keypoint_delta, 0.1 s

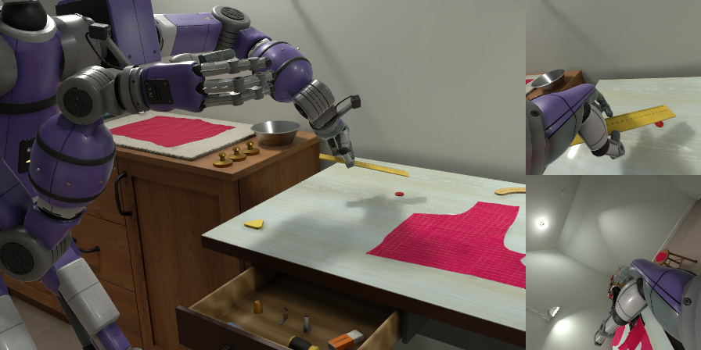R -31 117 812, 89 -13 43, 44 4 -90, 96, tips 15 -12 123, 21 106 124, 4 106 125, -13 107 122. L 188 446 1338, 35 94 -4, -13 0 -99, 18, tips 17 -22 107, 17 -66 108, 6 -44 68, -10 -41 60. Camera 524, -2 33 95, 100 5 0

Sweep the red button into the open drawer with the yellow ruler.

R500500500 L523512527496500491506500480t501498499i501505498m500500499r500500500
